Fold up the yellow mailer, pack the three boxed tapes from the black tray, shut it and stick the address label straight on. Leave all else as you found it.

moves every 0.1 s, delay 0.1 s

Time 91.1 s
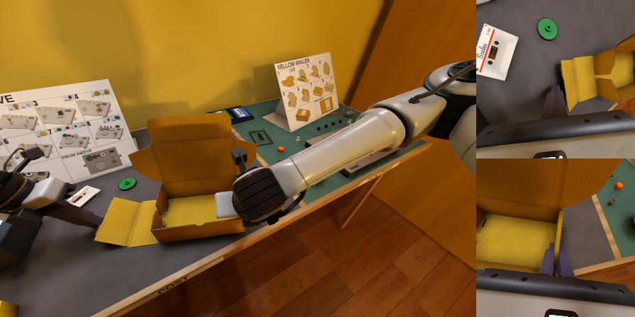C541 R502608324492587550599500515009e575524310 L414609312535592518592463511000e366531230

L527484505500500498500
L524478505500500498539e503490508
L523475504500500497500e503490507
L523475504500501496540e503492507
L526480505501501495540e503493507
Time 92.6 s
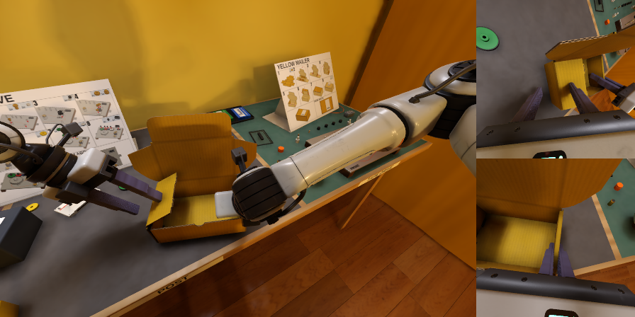C541 R502607324492587550599500515009e575524310 L446594317554582520582444508070e370528242

L515511505504499502485
L513512502505497509500
L509513501506496515494e509481514
L506513500507496519500e515474520
L503512499508495521492e519475524
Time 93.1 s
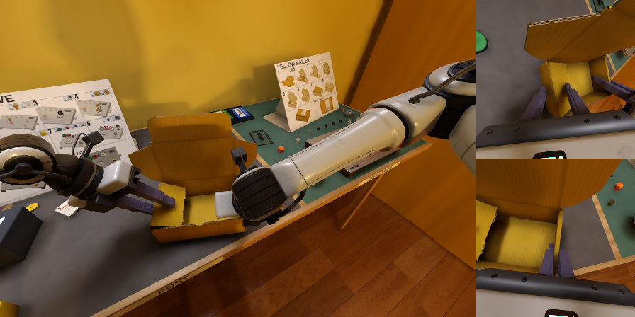C541 R502607324492587550599500515009e575524310 L452600318537588531591460506049e374521249

L499512497508494522500
L498514496509495522490
L492513497509495521490
R500507500500500500511 L491511497508495518490
R500504500 L491506498505496511476
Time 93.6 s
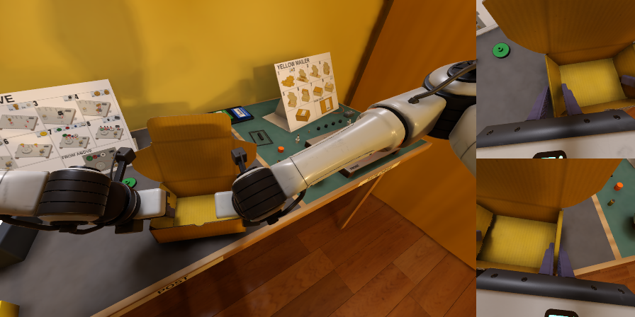C541 R501608324492587550599500515009e574524310 L450605317497587549599497512023e387514264

R501501501500500500525 L494504499
R500498501500501500500
R500492501 L499503500498500500496
R500476496498500501500
R499462492495499504490
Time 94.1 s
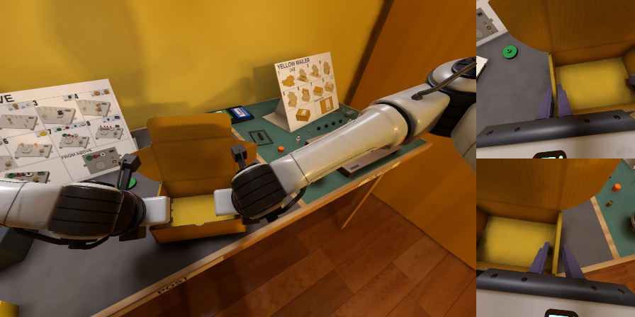C541 R502602323492587549599501514034e576521309 L449606316493586550599500514009e389513265

R494458494490497509500
R487461498486495516472e540492484
R474471503483494523500e540509487
R462482507482493527494
R455491511486494523500 L500502500
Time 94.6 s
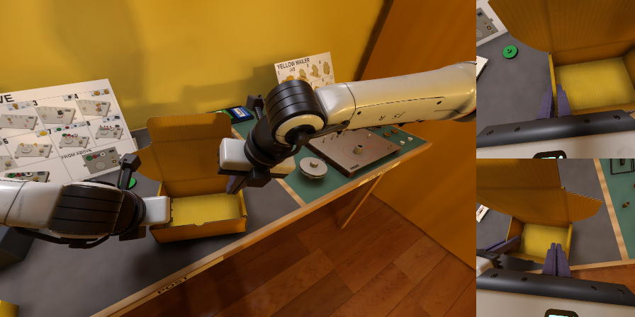C541 R491584322458588522591538518000e594522303 L449606316493586550599500514008e389513265

R452497512491496517500
R451501510494497512500
R452504509496498509500
R452508505497499507500e466510512
R453513500498499504500
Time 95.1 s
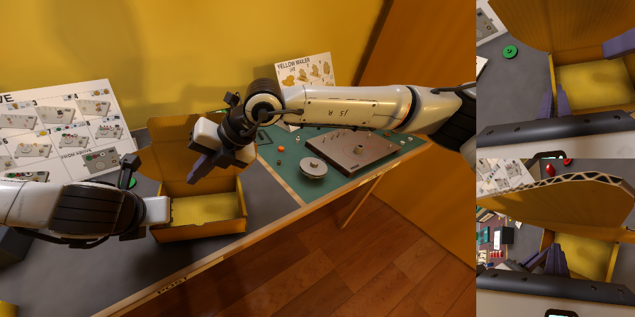C541 R467583327440579509579559517000e584530308 L449606316493586550599500514008e389513265

R455517497
R459518495
R474512496
R491506498
hold
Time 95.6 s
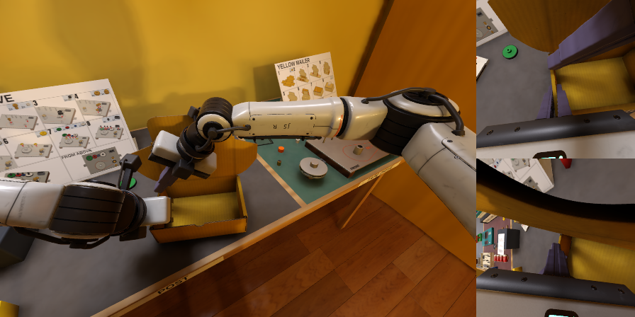C541 R448590326438578508578561516000e565534312 L449606316493586550599500514008e389513265

hold
hold
hold
R501500499
hold
hold
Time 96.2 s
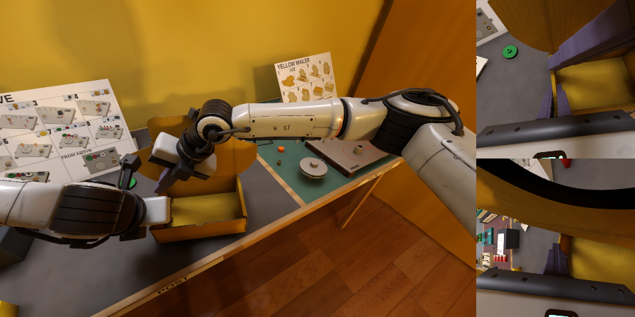C541 R448590325438578508578561517000e564534312 L449606316493586550599500514008e389513265

hold
R500504500 L500503500
R501509500 L500504500
R501511500 L500506500
R501510501 L501507500
R501510501
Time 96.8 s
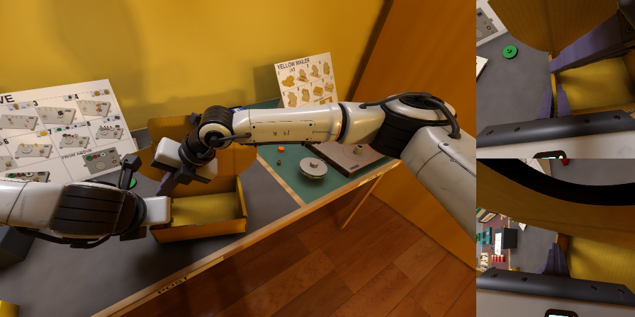C541 R448593326438578508578561517000e565535313 L449606317493586550599500514008e389514266

R501514501
R502518501
R503522501
R503526501
R503529501
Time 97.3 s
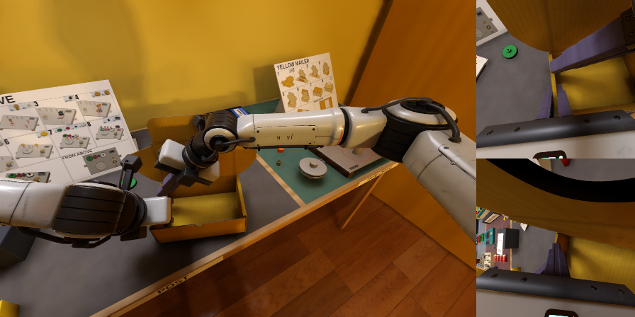C541 R448594326435575508575563517000e566537313 L448607317493586550599500514009e388514266

hold
L501504500499501499504
hold
hold
L501503500499500500500
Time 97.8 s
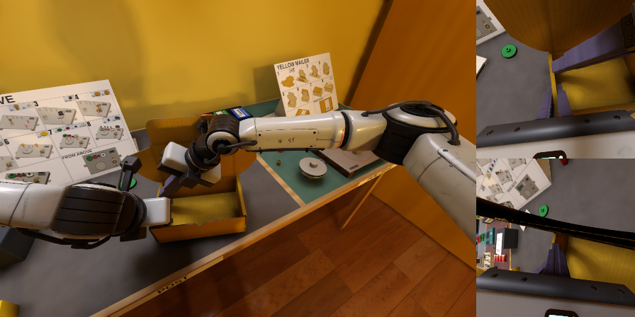C541 R449596326434575508575564517000e567539313 L448607317493586550599500514010e388515266

hold
hold
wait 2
R500509499 L499500502500500500494
R499498499 L499499502
R496486499 L498499501500499500500
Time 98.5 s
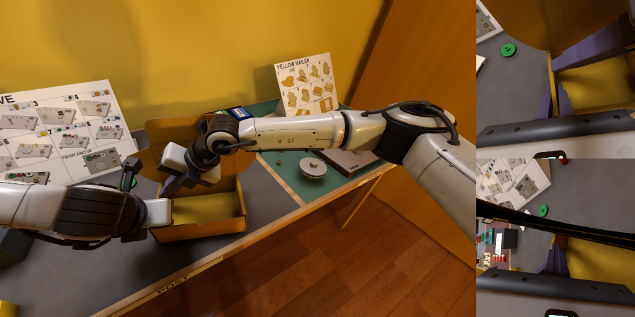C541 R449595326436576508576562516000e566537312 L449607316493587550599500514013e389514266

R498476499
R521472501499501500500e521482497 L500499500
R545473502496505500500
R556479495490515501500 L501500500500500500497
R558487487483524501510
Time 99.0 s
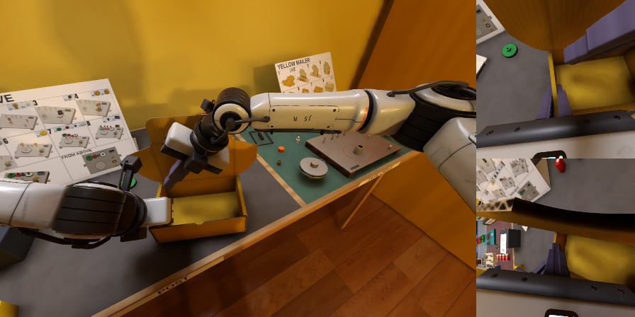C541 R461582326438578509578562508000e581529309 L448607316493587549599500514009e389514266

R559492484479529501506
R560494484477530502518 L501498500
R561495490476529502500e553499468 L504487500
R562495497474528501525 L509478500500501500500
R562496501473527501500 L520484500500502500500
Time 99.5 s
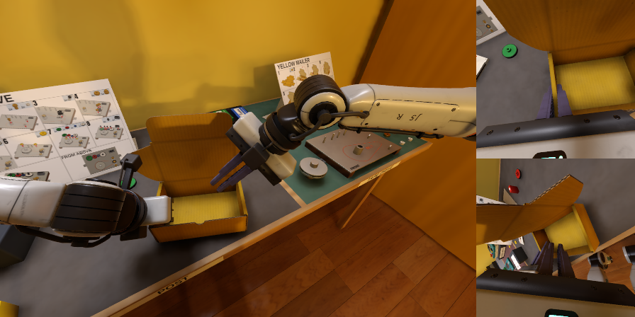C541 R491578319440579510566557450015e605528298 L449605316493587549599500514009e389513265

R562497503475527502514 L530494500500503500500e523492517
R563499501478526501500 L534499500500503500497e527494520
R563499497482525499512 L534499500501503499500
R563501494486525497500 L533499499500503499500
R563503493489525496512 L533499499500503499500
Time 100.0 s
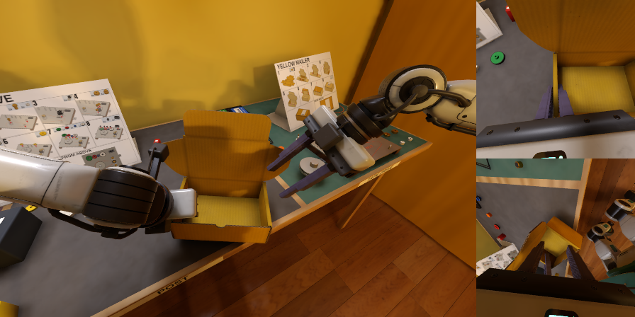C541 R525577320442581506527526407060e626532275 L465600316495587550600500510010e401509273

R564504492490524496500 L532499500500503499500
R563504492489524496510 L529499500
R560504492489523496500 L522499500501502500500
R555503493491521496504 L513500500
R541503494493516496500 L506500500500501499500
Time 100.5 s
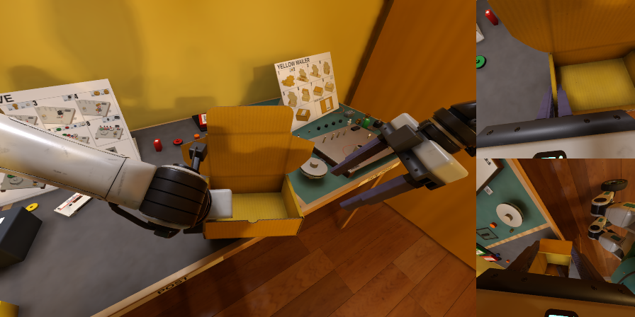C541 R562578316453587514479505402086e637537245 L481600316497587550600501505009e416509281

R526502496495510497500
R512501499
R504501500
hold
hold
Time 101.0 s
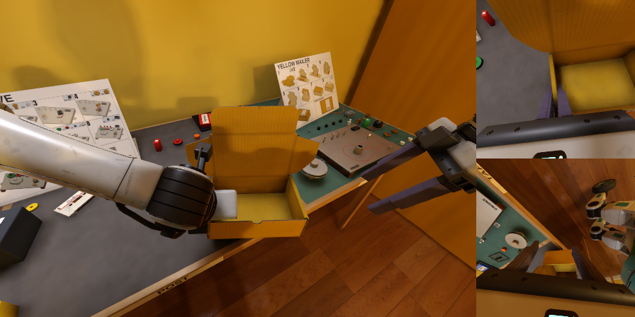C541 R572579314457589515467500406086e638538242 L482600316498587550600500504009e415509281

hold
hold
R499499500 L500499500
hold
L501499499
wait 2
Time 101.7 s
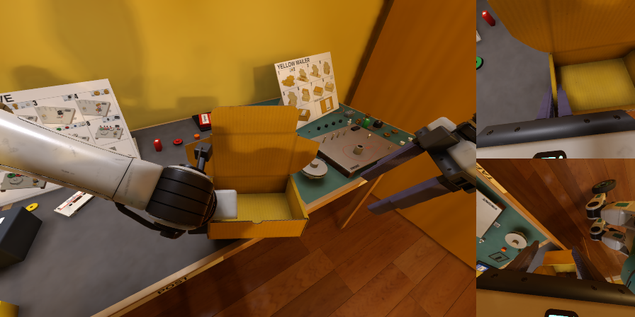C541 R572579314457589515467500405086e638538242 L482599316498587550600500504009e415509281

hold
B501500502
B502500510
R500500500500501500500 B504500521
L499500501 B507500532
R499500501500500500500 B509500542
